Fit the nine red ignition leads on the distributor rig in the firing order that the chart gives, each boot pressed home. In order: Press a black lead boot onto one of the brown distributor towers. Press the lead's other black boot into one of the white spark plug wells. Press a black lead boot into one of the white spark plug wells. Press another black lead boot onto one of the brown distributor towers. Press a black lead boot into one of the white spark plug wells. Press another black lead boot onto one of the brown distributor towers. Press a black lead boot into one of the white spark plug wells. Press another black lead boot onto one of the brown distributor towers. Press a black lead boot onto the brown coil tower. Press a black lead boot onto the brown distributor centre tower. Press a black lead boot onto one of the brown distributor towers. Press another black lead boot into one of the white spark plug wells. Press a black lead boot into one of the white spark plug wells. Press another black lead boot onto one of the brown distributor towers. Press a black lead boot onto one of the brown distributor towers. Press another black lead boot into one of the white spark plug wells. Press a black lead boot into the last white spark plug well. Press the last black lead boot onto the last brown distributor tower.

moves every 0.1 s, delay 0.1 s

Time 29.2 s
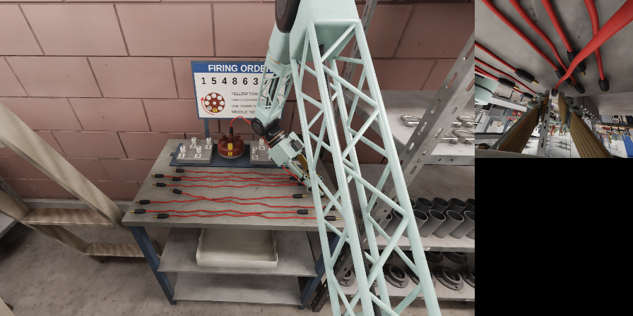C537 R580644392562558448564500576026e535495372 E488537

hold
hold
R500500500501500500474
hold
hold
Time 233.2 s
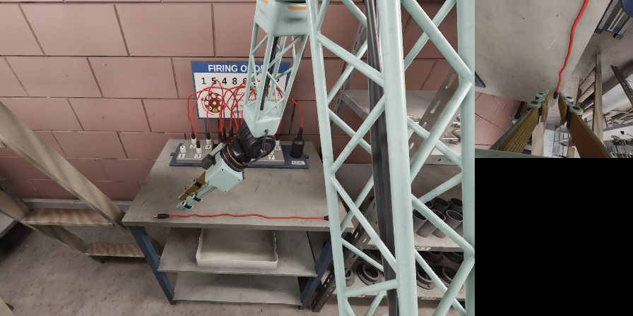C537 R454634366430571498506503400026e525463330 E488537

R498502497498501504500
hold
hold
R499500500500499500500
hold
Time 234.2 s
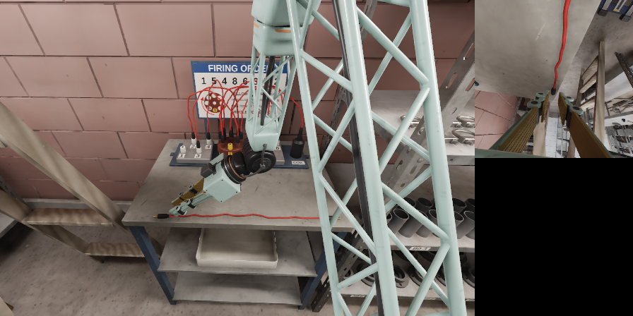C537 R448637364422562497504500400026e522470341 E488537

R476514500500500510500
R483514500500500506500
R490513500500500504500
R496509499
R499506500
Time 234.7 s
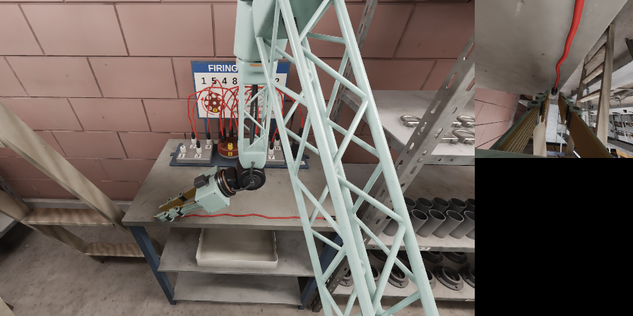C537 R437644364414551496505500400026e514483356 E488537

hold
hold
hold
R500500500500500500474
hold
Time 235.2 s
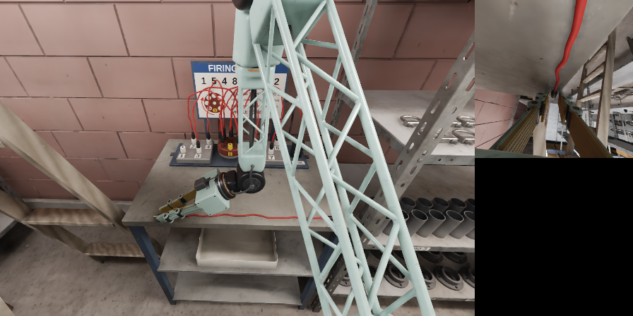C537 R437645364413550496504500400026e513486358 E488537

hold
hold
hold
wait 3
R501496500
R503492501500500499500
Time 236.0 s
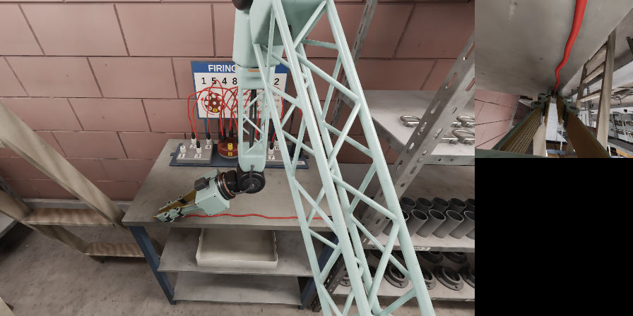C537 R437645363413550496504500400015e513486358 E488537

R504485506501499498500
R504480512503497496500
R502479521505494493500
R500480530507493490500
R497484537509492488500
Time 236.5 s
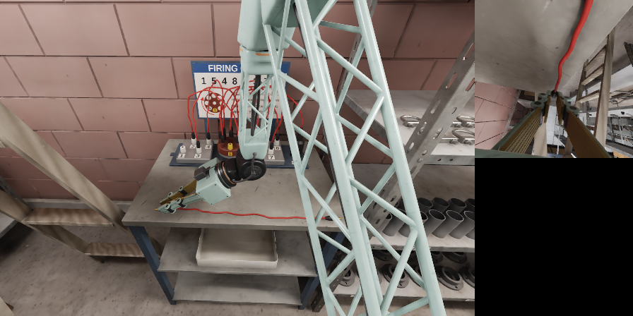C537 R438637368416554494509504400015e517477349 E488537

R496484539511492487500
R496486539512492486500
R496486536512492486500
R495488536512492487500
R495488534512492487500
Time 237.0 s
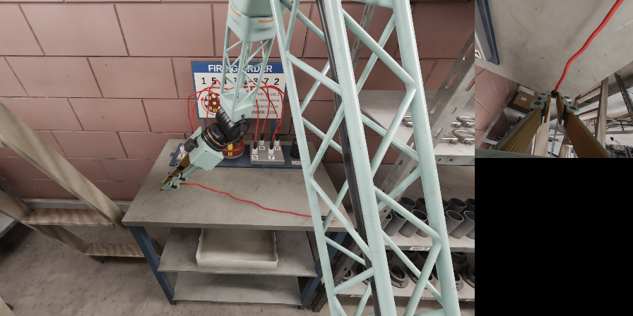C537 R437630388432573492528516405015e517468336 E488537

R495489533512492487500
R496489530511492487500
R495491529511491487500
R495492528512491487500
R495492527512491486500
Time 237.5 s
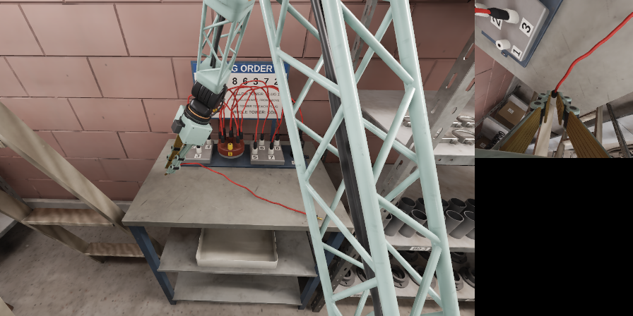C537 R435624405451587497548524415015e512467332 E488537

R496493525512492486500
R496494523511491486500
R495495522511491486500
R495495520511491486500
R495496519512491486500
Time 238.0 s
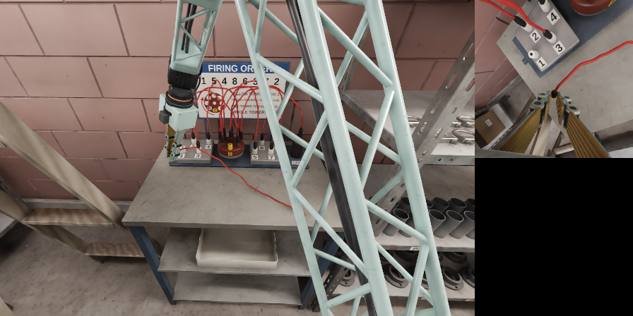C537 R433620419472596507567525430015e504468330 E488537

R496496518512491486500
R496497516512491486500
R496498515511491486500
R495498513511490486500
R496500512511490486500
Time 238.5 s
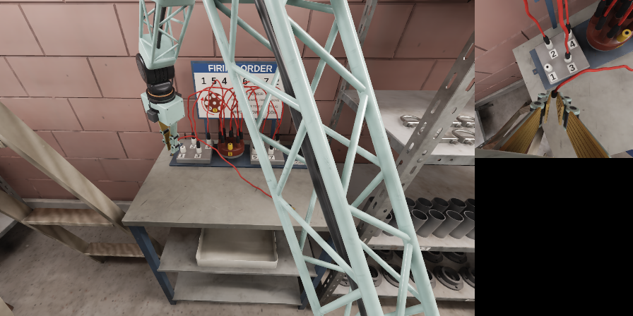C537 R431617429492597523583519447015e495470328 E488537

R496500511512491486500
R496501510512491486500
R496501509511491486500
R498502511510492488500
R501505516508494490500
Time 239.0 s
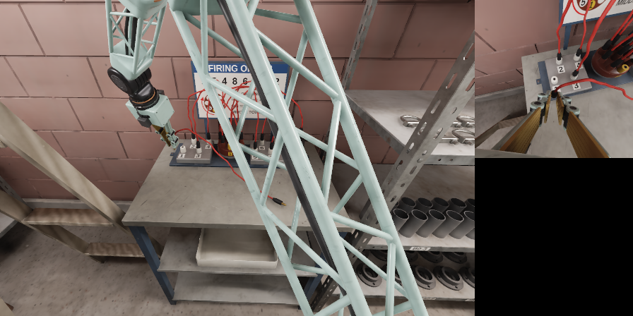C537 R429616435508591540593507465015e486473326 E488537

R505508522505496493500
R507509526503498496500
R508509523
R506509517501499500500
R504507510
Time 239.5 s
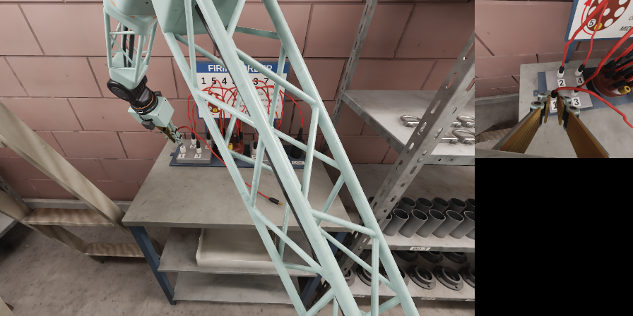C537 R431619446515587547596499471015e481479332 E488537

R502505504
hold
hold
R500500500
hold
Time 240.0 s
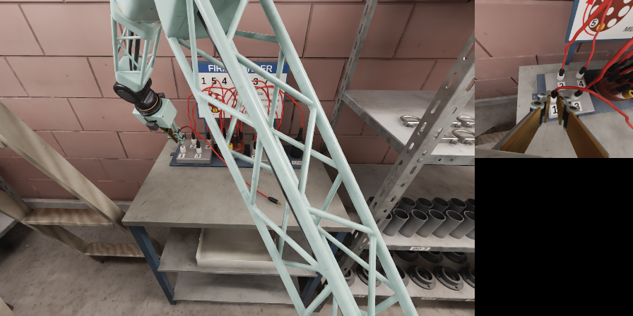C537 R432621449514586549596500472015e481480333 E488537

hold
hold
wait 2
R500504500
R501509500
R501512500
